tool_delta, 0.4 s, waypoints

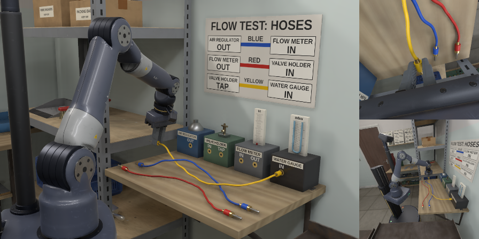R -80 383 1377, -17 97 19, -73 0 -68, 15. Base. Camera 1345, 0 21 98, 100 -1 0

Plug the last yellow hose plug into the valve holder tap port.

R519477461508500533485 B500500500
